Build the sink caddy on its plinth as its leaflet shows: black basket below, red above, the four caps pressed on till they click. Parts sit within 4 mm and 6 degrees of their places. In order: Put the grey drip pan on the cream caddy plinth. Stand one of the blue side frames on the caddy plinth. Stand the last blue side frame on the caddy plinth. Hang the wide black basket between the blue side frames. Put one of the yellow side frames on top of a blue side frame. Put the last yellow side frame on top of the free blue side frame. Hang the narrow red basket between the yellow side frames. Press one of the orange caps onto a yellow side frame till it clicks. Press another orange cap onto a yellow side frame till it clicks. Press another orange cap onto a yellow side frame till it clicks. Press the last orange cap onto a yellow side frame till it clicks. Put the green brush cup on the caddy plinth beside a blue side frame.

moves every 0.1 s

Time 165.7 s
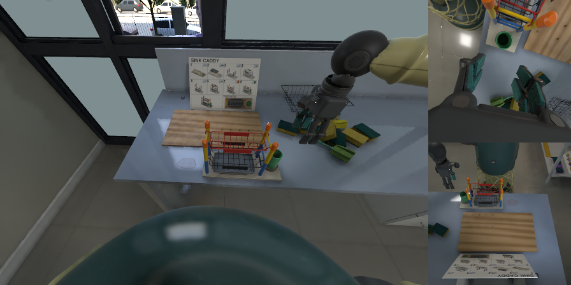C549 R577582337500600500504500600065e671523263

R505492500
R502497500
hold
hold
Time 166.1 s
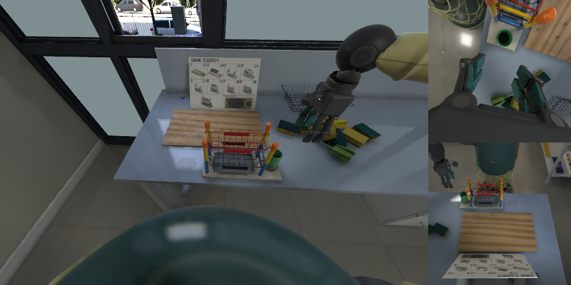C549 R578581337501600500504500600065e672524262

hold
hold
hold
hold
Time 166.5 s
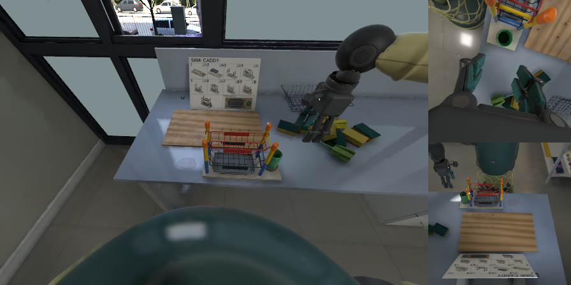C549 R578581337501600500504500600065e672524262

hold
hold
hold
hold
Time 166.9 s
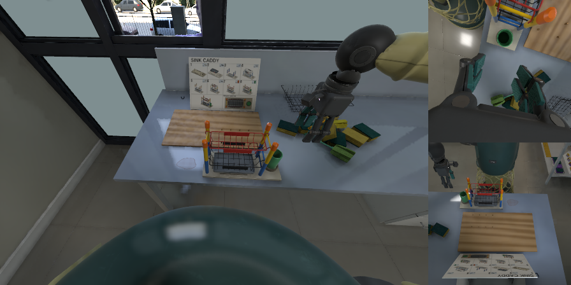C549 R578581337501600500504500600065e672524262

done
